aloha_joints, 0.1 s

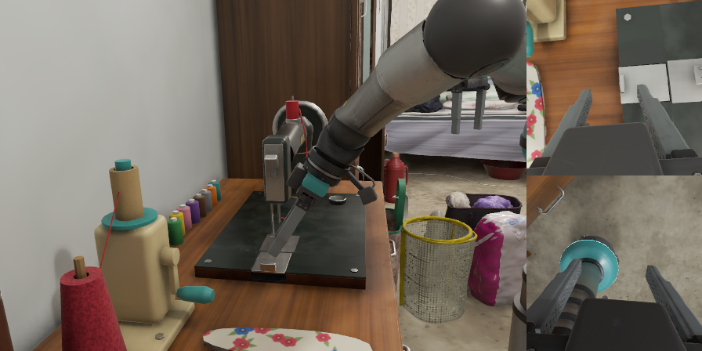R joints 90 49 -76 127 -81 101 -101, 310 -130 201, 0 0 -100, 0 -100 0, 80. L joints 63 115 -92 134 43 -56 86, 244 483 87, 35 38 -85, 72 -69 -1, 56. Torso joints 184. Camera -337 868 396, 82 -51 -27, -54 -84 -4
[1.101, 2.008, -1.614, 2.333, 0.753, -0.974, 1.496, 0.70, 1.579, 0.863, -1.335, 2.219, -1.418, 1.760, -1.769, 1.00, 0.184]

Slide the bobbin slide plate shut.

[1.081, 2.080, -1.534, 2.329, 0.939, -0.959, 1.352, 0.99, 1.579, 0.862, -1.335, 2.218, -1.418, 1.760, -1.770, 1.00, 0.184]
